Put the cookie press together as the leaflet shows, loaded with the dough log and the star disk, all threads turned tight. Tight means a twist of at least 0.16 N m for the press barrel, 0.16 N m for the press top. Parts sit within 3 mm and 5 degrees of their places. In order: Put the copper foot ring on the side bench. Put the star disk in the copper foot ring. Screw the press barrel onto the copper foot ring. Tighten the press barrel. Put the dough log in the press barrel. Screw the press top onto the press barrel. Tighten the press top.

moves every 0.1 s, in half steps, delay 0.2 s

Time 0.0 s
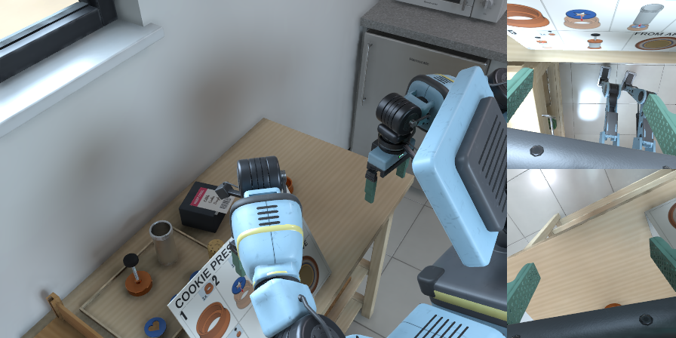C543 R569717464500600500426500432110e636677500 L496706406500600499573500569110e513666333

hold
L483494507
L459482516
L436476525
L421474531
L414478535
L411486537
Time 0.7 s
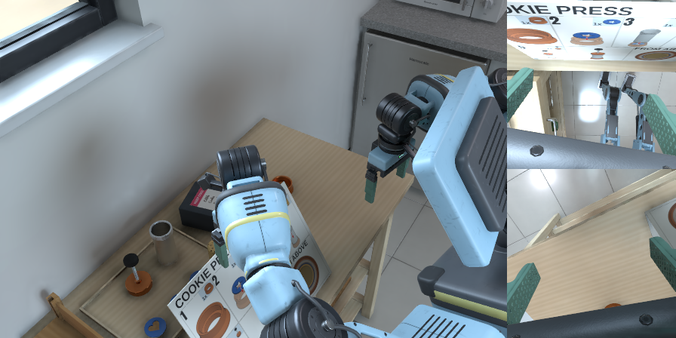C543 R569717464500600500426500432110e636677500 L486702410501600499573500569110e512665338

L424494532
L444496523
L457496517e489526550
L466498513e481538539
L481502506e486526520
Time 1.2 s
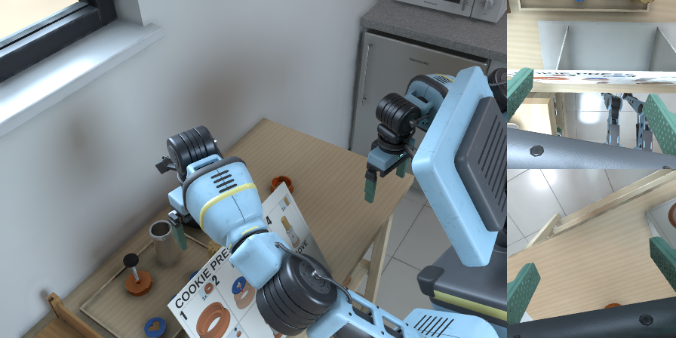C543 R569717464500600500426500432110e636677500 L466699418501600499573500569110e511667358

hold
hold
hold
hold
hold
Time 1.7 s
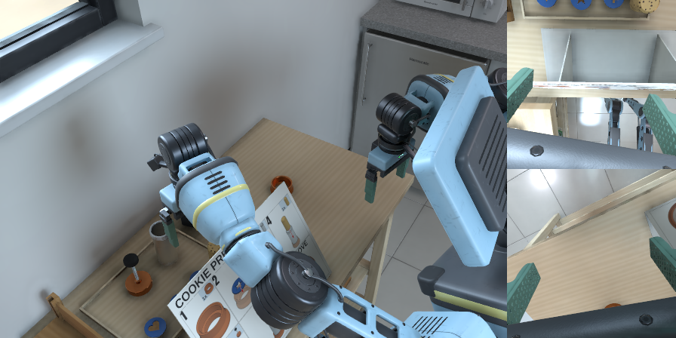C543 R569717464500600500426500432110e636677500 L463699419501600499573500569110e508672364

R500492500e491512505 L500490500
R502476499e483520510 L502472499501500502500e502482499
R502460499501500502500e481510506 L503456498e500472500
R501448497e482496501 L501446497e499470507
R501442497e484488495 L502440499501500502500e499476514
R500448500502500499500e489482493 L503444498e499472507
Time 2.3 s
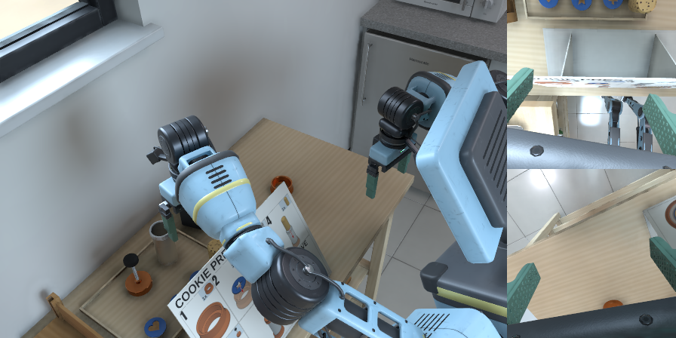C543 R569711464499600501426500432110e634679502 L463693419500600500573500569110e508668364

R500456500e493476492 L507436492504500502500e508456493
R500460500e498476492 L512416484507500505500e516438479
R500468500e500480491 L517412481508500507500e517434474
R498484501e501490493 L513436486506500506500e513446474
R498500504497500499500e496508498 L504474495
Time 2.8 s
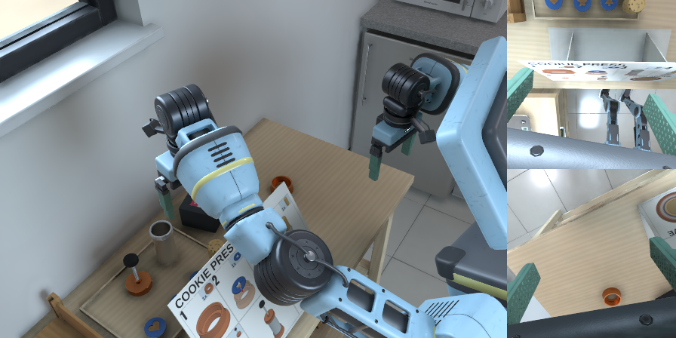C543 R570696464499600502426500432110e631673499 L466671416496600504573500569110e511653362

R498506504
R498506504499500498500
hold
R502496496
B501500498
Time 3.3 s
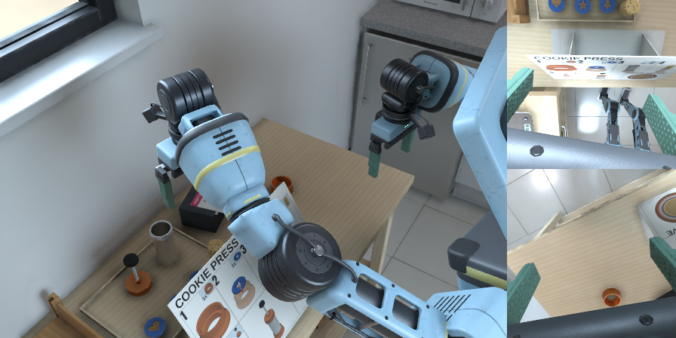C543 R569696465500600500426500432110e630674499 L466666416495600505573500569110e512650361

B508503489
B520506472
B533509455
B542511443
B547512438
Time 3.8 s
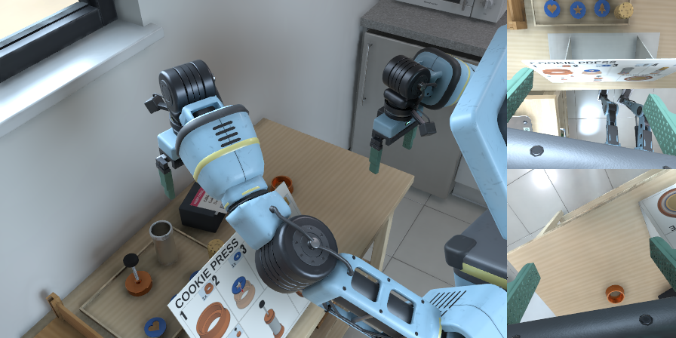C543 R570695470499600501423500437110e633674503 L465665427495600507576500564110e504650374

B545512440
B538510448
B528508461
B515504479
hold
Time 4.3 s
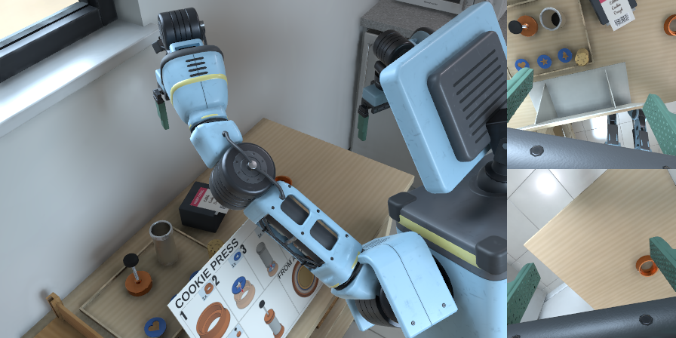C543 R570696496500600500412500453110e639674513 L458666474496600506588500548110e489650410

hold
hold
hold
hold
hold
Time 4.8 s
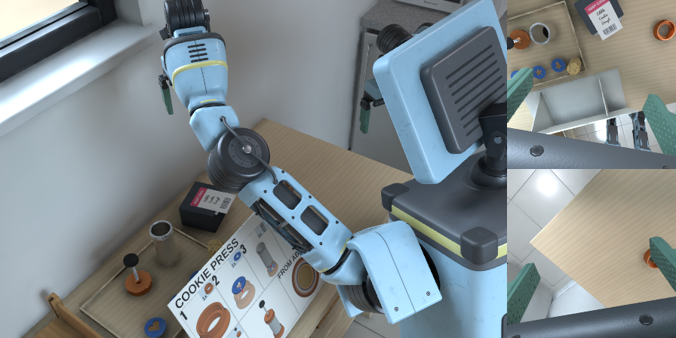C543 R572695499499600501410500456110e640674515 L460665481496600507589500545110e487650416

hold
hold
R479526510500522508500e513490501 L495514487493498507500
R454554525502548518500e521484501 L487532473488494516500
R439574535499564527500e514508505 L476554450478490523500e470506447
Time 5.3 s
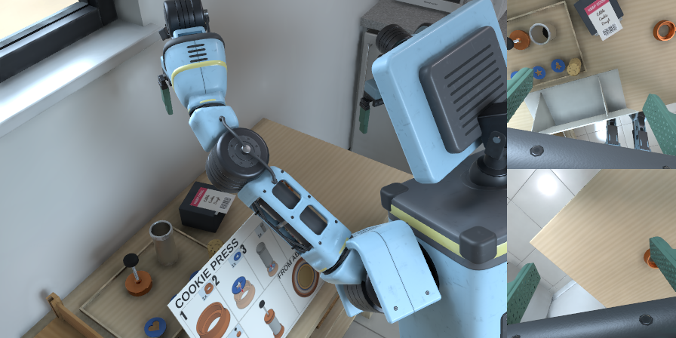C543 R572696499500600501410500456110e640674515 L459666482496600507589500545110e487650417

R429580537495574531500 L470568427472486526500e473498436
R426590540491578533500 L471580414472480520500e476500430
R425588541488576536500 L475576407476476510500e479500433
R423586540484576537500 L481570404482474496500e484498432
R423588540478576537482 L486568401487470485500e487500432
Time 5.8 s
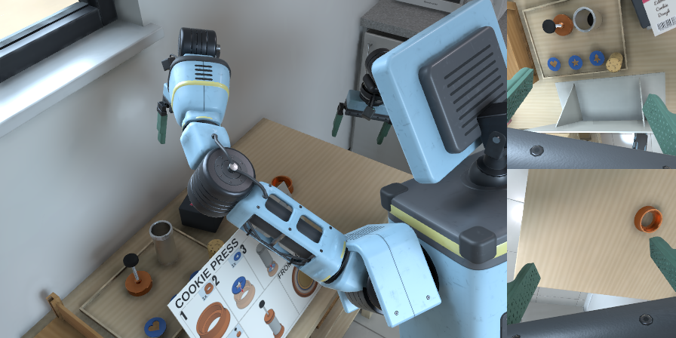C543 R555715508477597504404477515110e642679517 L453681467477596485581527552110e480651402

R423588540474572536500 L490566400491464475500e490502435
R423586540470570538500 L493564400494460466500e493504438
R425586539466568539500 L495560401495456459500e487520438
R426584540464566540500 L496558402496450452500e482534441
R425584541460564542500 L496560408496446446500e477550448
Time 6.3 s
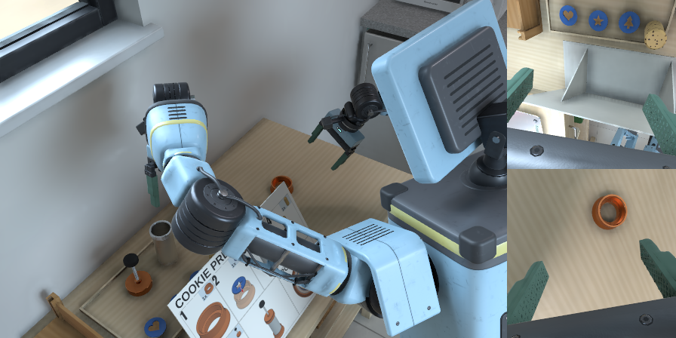C543 R534739520451587509448462576092e639698517 L450700439500595469566523571110e476652384

R425584539456560541500 L494564417497446445460
R434576534458550535500 L486578440498448456500
R448556528465540531500 L479592467499452475500
R472534518479524519500 L476604499503464503500
R492512506 L475610526505478527500
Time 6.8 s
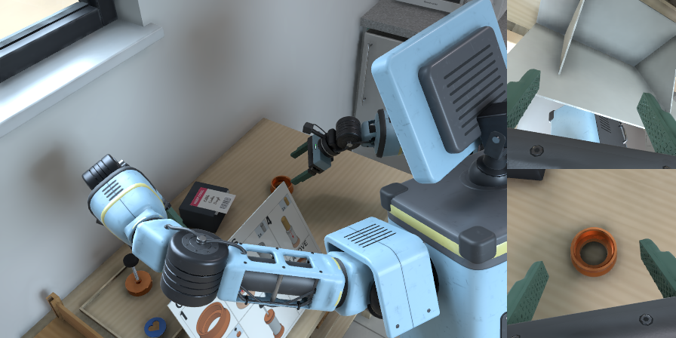C543 R515761530429569513508490599092e630720509 L448718416555581482529502596090e470667370

L477612539507490539500
L480614539507496542500
L487614534505498538500
L492612528505500532500
L499592518503502523500
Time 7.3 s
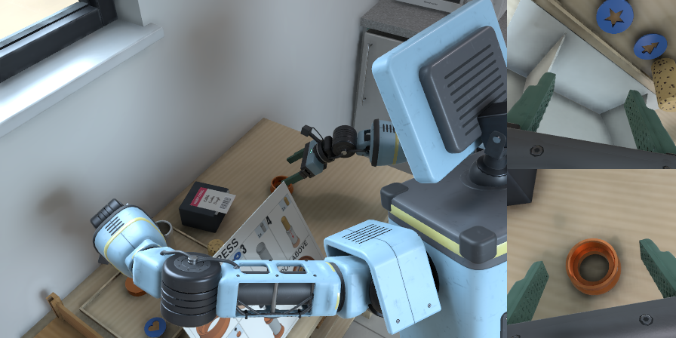C543 R511765532425565515519500598092e628725507 L442748421540592496509500600070e468676367

L502564510
L502532504502502504500
L500510503
hold
L500500500
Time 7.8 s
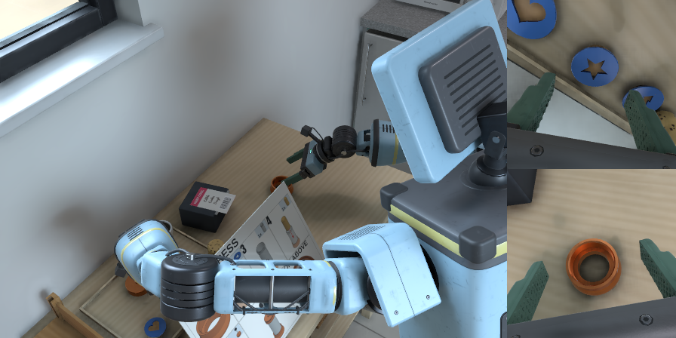C543 R511765532425565515519500598092e628725507 L441770425525597498510500600070e467679371

R499504499
R490526496
R481548493
R479554496
R479544502501500501500
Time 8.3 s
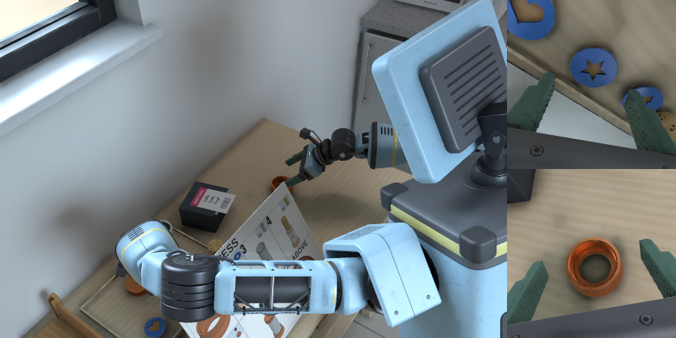C543 R509770532425565515519500598092e625727504 L441770425524597498510500599070e467679371

R489526503
hold
hold
R500500500
R500500500500500500460
R500500500500500500460
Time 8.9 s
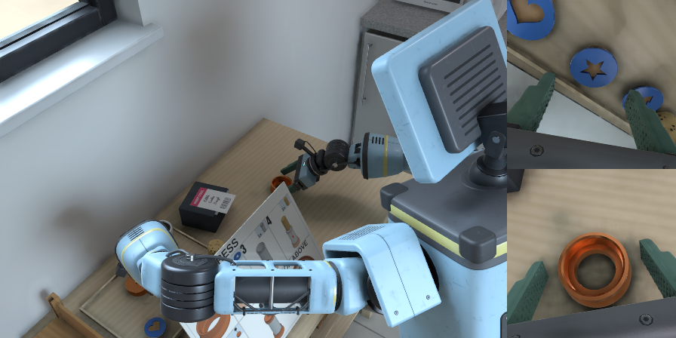C543 R507776532425564515519500598092e621729501 L441770425524597498510500599070e467679371

R500500500500500500460
R500500500500500500460
R500500500500500500490
R500500500500500500490
R500494500500500500490
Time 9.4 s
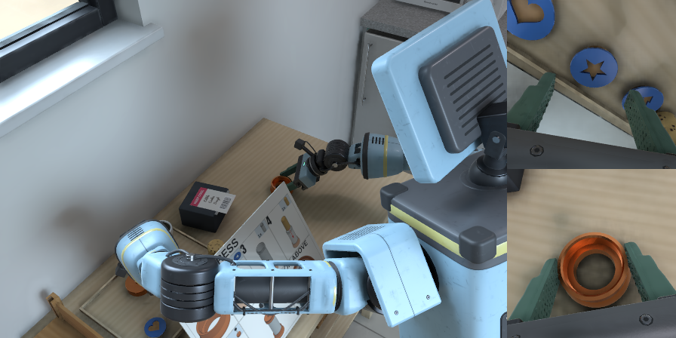C543 R506777532425564515519500598064e621729501 L441770425524597498510500599070e467679371

R504468498
R513444493500494500500
R538458475499470499500
R564484456499446499500
R579498446500432500500
R588500440499426501500
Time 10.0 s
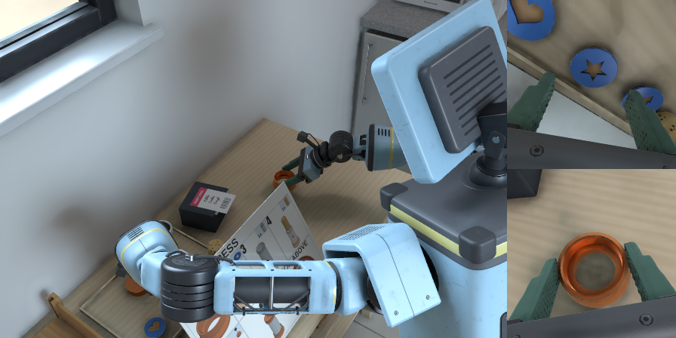C543 R510769529424565508510500600064e627726505 L441770425524597498510499599070e467679371

R596502434499422501500
R603502432499420501500
R609504432497418500500
R612502435499416499500
R603506444499424499500
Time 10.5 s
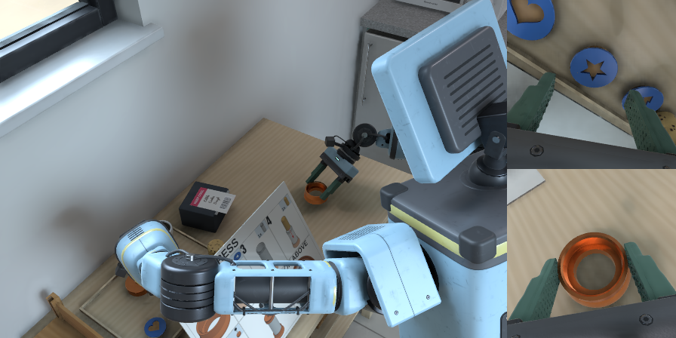C543 R538769511439565454439499579064e645731510 L441770425524597498510499599070e467679371

R582514457497440500500
R553526470497458500500
R525540485
R507538496500494500500
R501520499
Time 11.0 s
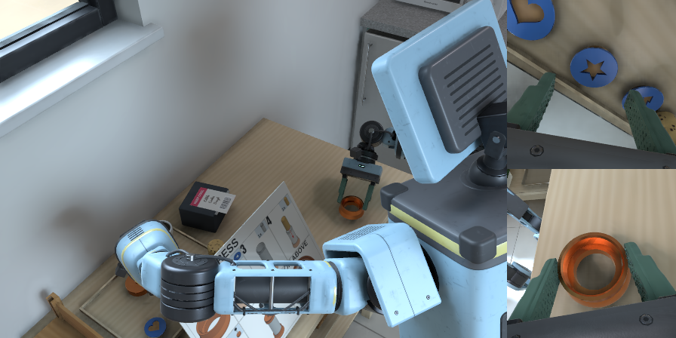C543 R559772500471564429407500537064e646731510 L441770425524597498510499599070e467679371

R500504500
hold
hold
R500502500
R500506500500500500524
hold
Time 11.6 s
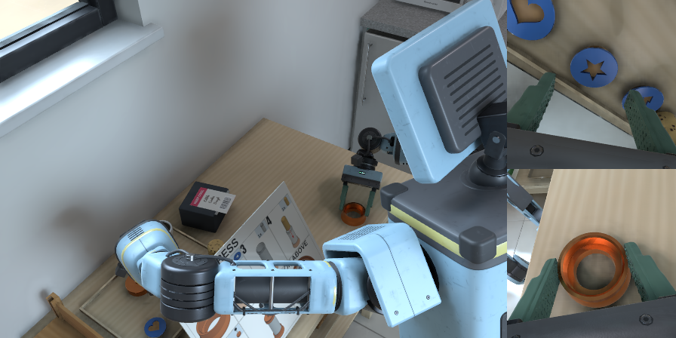C543 R559777499473564428406499535064e645733509 L441770425524597498510500599070e467679371

hold
hold
R500494503 L500502500
R503474511 L503518500
R508452521 L507534501
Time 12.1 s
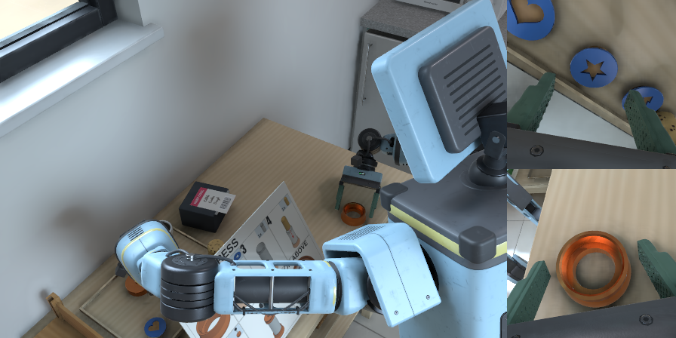C543 R559777500473564428406499535088e645733509 L441770425524597498510500599070e467679371

R513442527 L507540501
R513446527 L504536501
R509466517 L503520500
L501506499
hold
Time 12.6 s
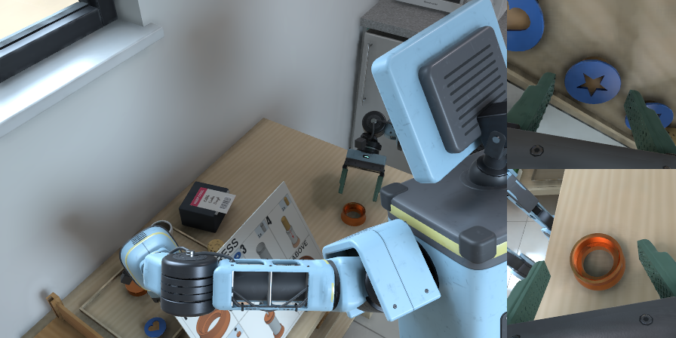C543 R562765505473564428406499535088e647727512 L443778426524597498510500599070e466681374

hold
R500500500 L499500501500500500460
L499500501500500500460
L500500500500500500460
L500500500500500500460
R503502503497504500500 L500496500500500500490
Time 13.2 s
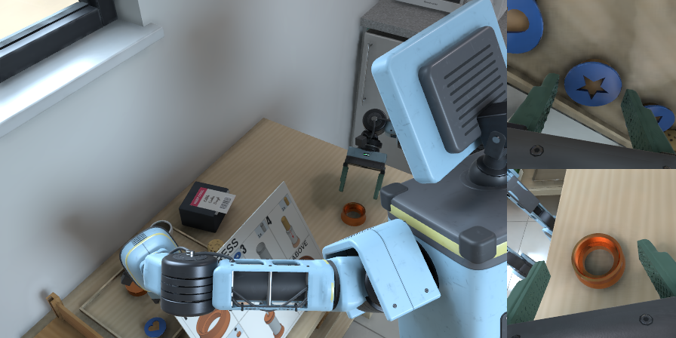C543 R562764505473564428406499535088e647727512 L443778426524597498510500599053e466681374

R516518512487520507500 L500478500499498501490
R526530522478534515500 L501460499499498501490
R522524518482526510500 L504470498500500500500e504484490
R507508507493510504500 L503490500e502484510
R497500500 Le503478517
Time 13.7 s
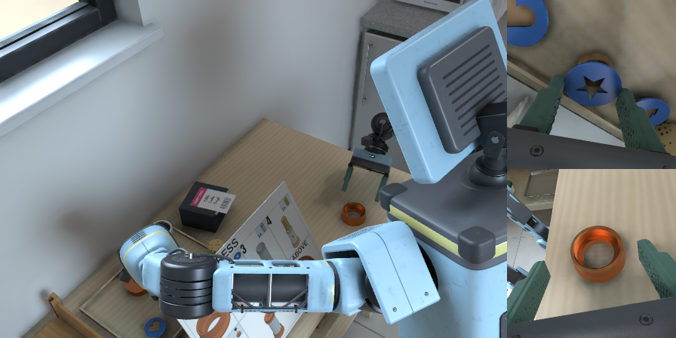C543 R566769509458554427413498550088e657733510 L443773426523597498509500600052e467679372

R504510504492508503504 L497476497
R520520516480524512500 L500424494501498501500
R530530520476530513500 L505394489502498504500
R517514514486520509500 L505388486504500504500e517484433
R502504504 L502394483506502503500e517494436
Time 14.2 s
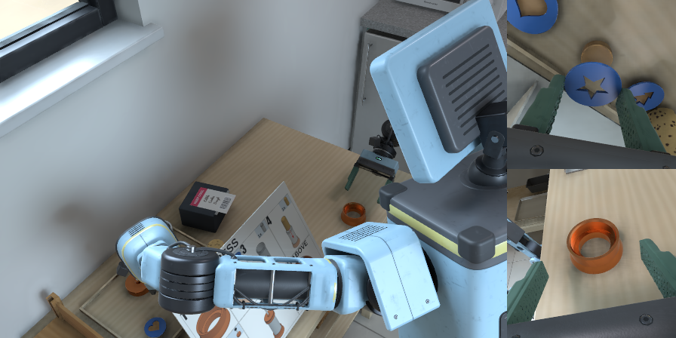C543 R568771511448546428419499558092e661737508 L442765425523597499509499600052e468674370

L502408480506506503500
L504418479507510501500
L507422479511514503500
L509426476516520504500
L512434473523530505500e534476447
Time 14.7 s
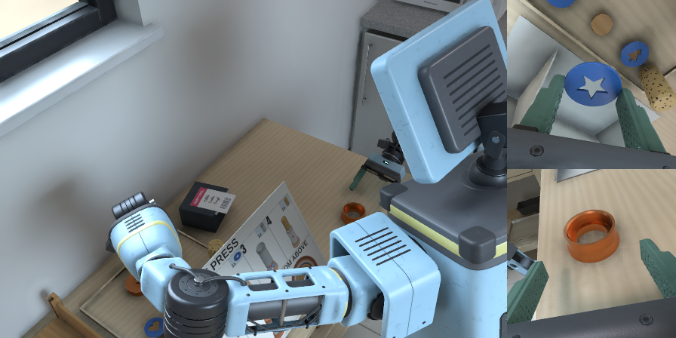C543 R570773512440539430424500565092e665740506 L444736420520598505514492599052e474669351

L515440473530540506500e537478444
L518448478534550505500
L522464494538560506500
R500502500 L524486509536560506500
L517496517524542506500
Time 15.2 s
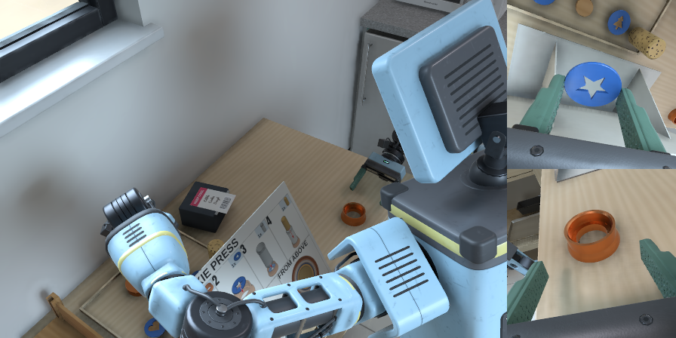C543 R570773512440539430424500565092e665740506 L447720414520596522544472585052e481666339

L512502517514526502500
L510504515510518501500e491532497
L510504515510518501500e486556498
L512502517510518501500e482566502
L512504522508516500500e482562508
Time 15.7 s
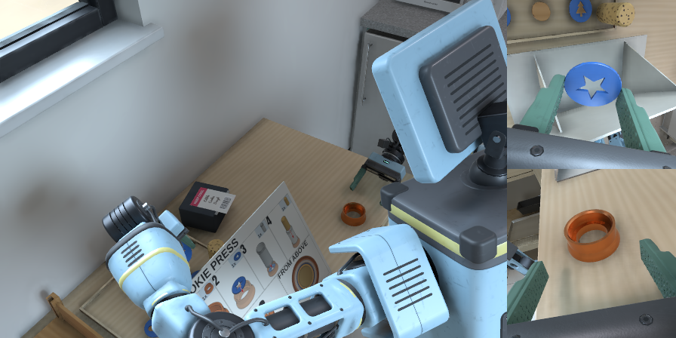C543 R570773512440539430424500565092e665740506 L452719417526590534571458556052e482672335

L512504528507514501500e479554519
L516506538506514500500e479544525
L521504548507516498500e477536533
L531508569506514494500
L543510594501512490500
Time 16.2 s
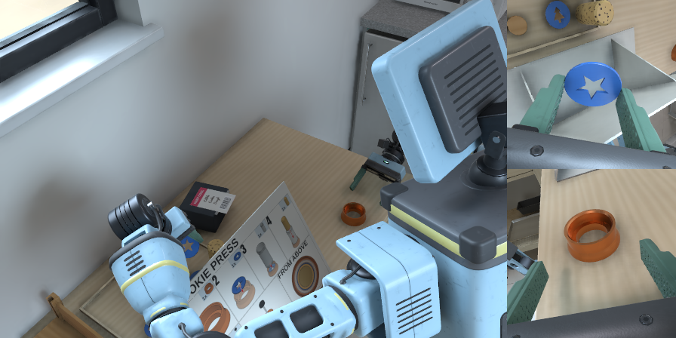C543 R570773512440539430424500565092e665740506 L456720424531588536579455541052e476688339

L554510612494506486500
L560508620487496485500
L564506619481486485500
L571504614477478484500e483512619
L575504610471472484500e493504620
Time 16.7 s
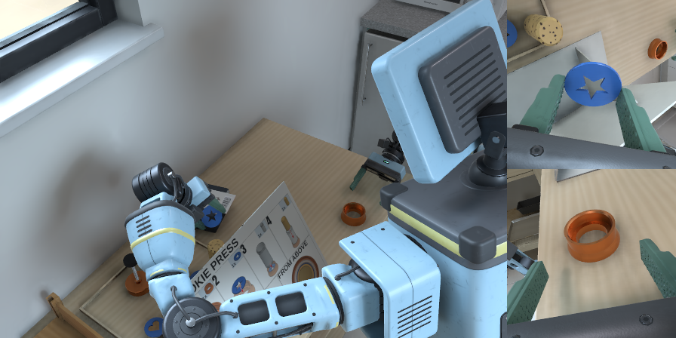C543 R570773512440539430424500565092e665740506 L468723450543585531577448537052e467695362

L579502608466464487500e503500624
L586506601462458488500e511498619
L590508594462454488500e520494610
L593512583462450491500
L595514571463446495500
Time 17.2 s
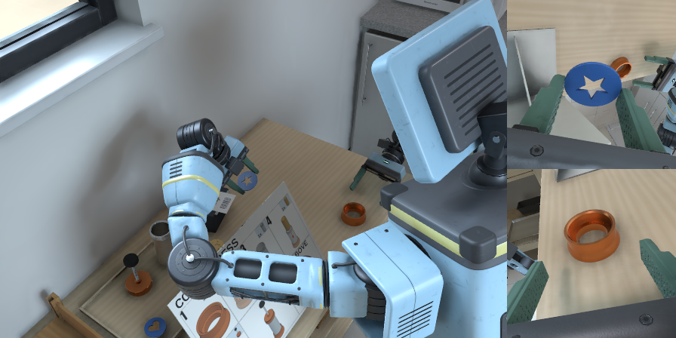C543 R570773512440539430424500565092e665740506 L489724481547586519554455571052e466696396

L596524558465446499500
L596526547466446501500
L594530537470446502500
L594536529473446505500
L594544517476446505500e531494549
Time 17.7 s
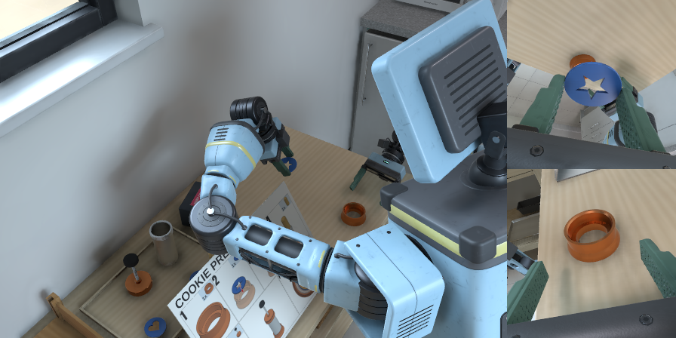C543 R570773512440539430424500565092e665740506 L518730500542590510505487599052e476694423

L594548509480448506500
L592552499486452509500
L589556491489454509500
L583562485493456507500
L580570480496460507500
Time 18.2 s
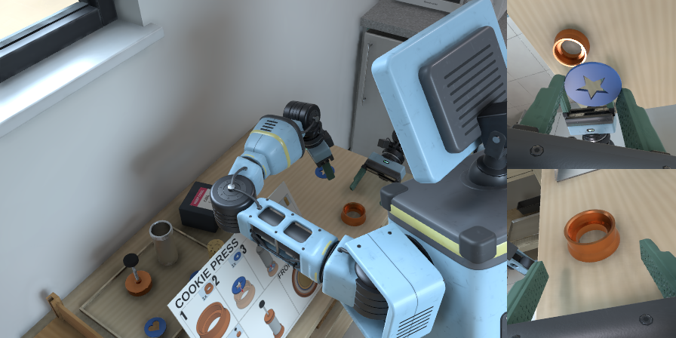C543 R570773512440539430424500565092e665740506 L541742504531594509462503593052e483694433

L574576474499464507500
L567582473500470508500
L550574476502478507500
L529560484503486503500
L513536493
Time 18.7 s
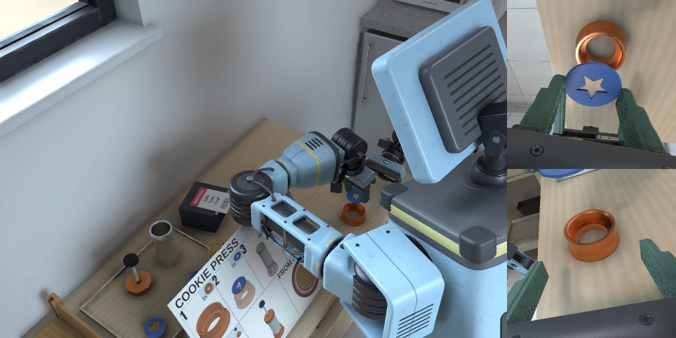C543 R570773512440539430424500565092e665740506 L563761498519597516432501573052e491700442

L506514497500498500500
hold
hold
hold
Le502478504
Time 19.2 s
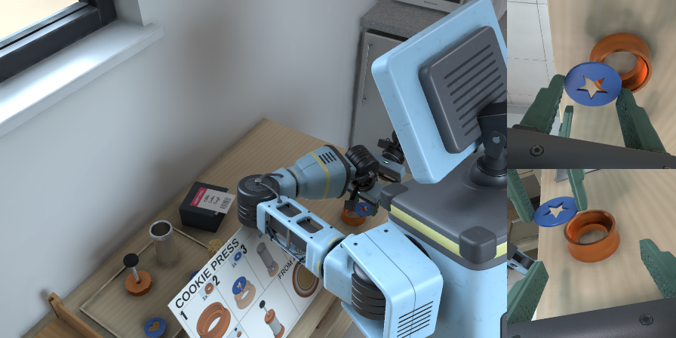C543 R570773512440539430424500565092e665740506 L567770496516597518427499569052e494705444

L501502499e506448511
Le512430514
Le513430512
Le519430512
Le524432512
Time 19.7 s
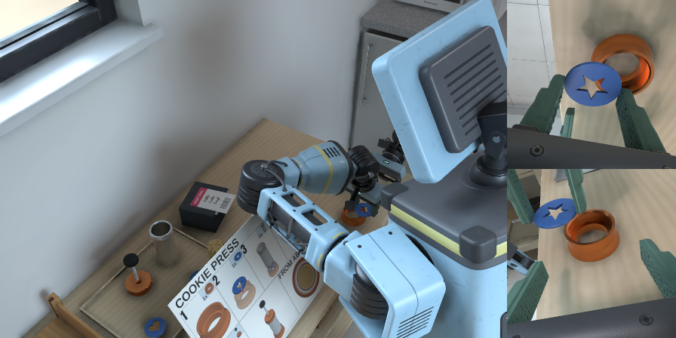C543 R570773512440539430424500565092e665740506 L567770496516597518427499569052e496692446

L500498500e529434511
Le534436510
Le540438510
L499500499e526460505
Le511486503
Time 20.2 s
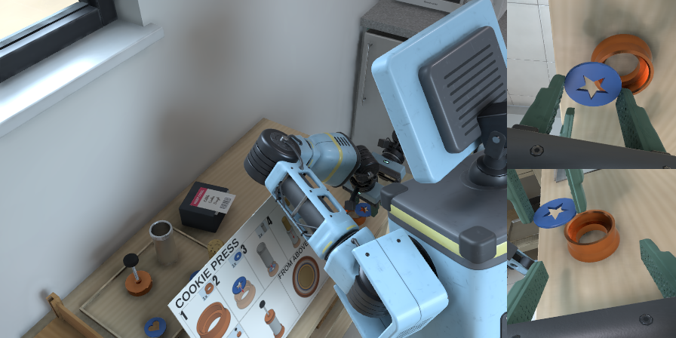C543 R570773512440539430424500565092e665740506 L567770496516597518427499569052e502677449

hold
hold
hold
L490502510
L479506522
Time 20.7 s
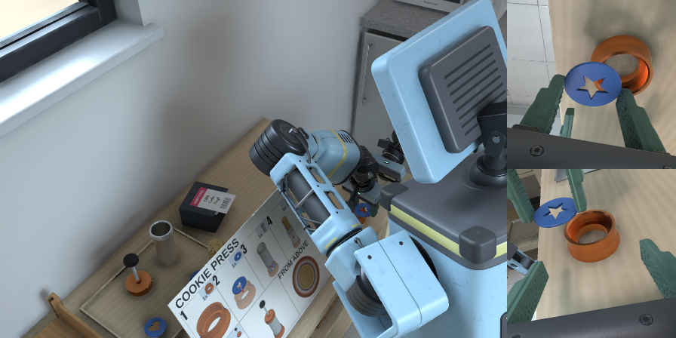C543 R570773512440539430424500565092e665740506 L567770495516597518428499569052e506672450

L477514525
L479520522
L485518516
L490514510
L494512506
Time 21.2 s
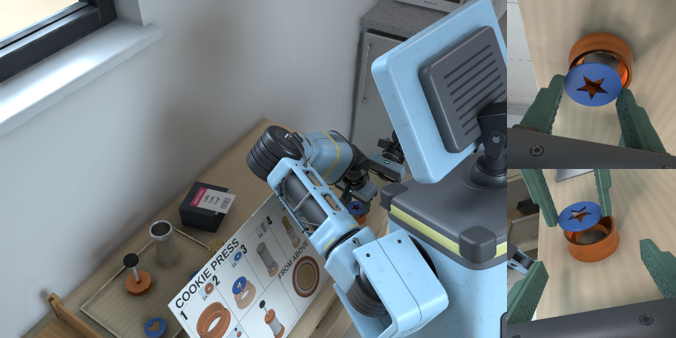C543 R570773512440539430424500565092e665740506 L562773500517597518428500569052e504676449

L499512501
L501508501
L501506501
hold
hold
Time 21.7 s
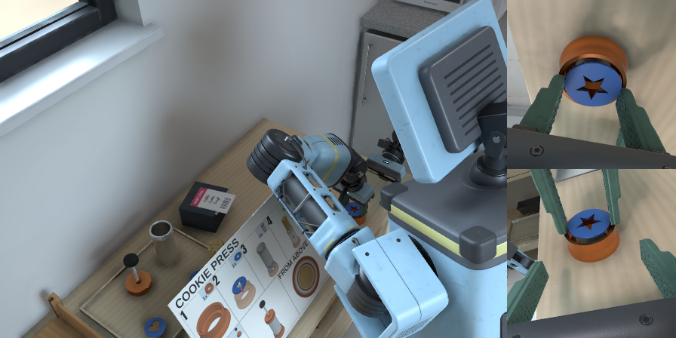C543 R570773512440539430424500565092e665740506 L561776502516597518428499569052e504678450

L500500500500500500512
hold
hold
hold
L497496500
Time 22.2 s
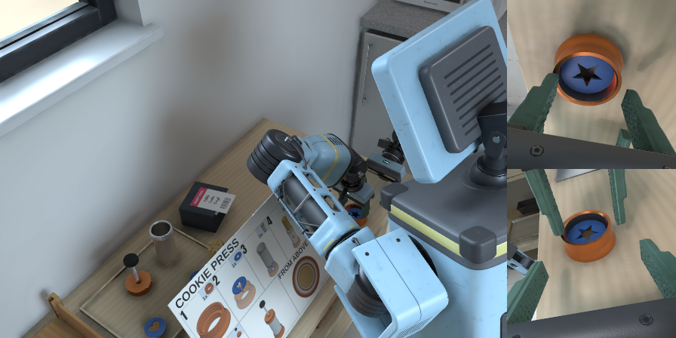C543 R570773512440539430424500565092e665740506 L561776502517597518428500569064e504678450

L490472499499492499500
L476446499494480497500e484462479
L438446496489450495500
L402458493484422490500
L387466491481410488500
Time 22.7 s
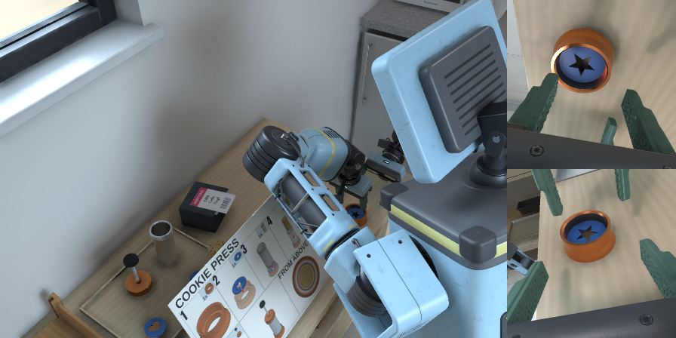C543 R570773512440539430424500565092e665740506 L557768501516597517420503560064e502674448

L385466493483408489500e442494442
L387468491484406490500e443502441
L387468489484406490500e448510442
L388468484483406492500
L386470480484406493500e460506443
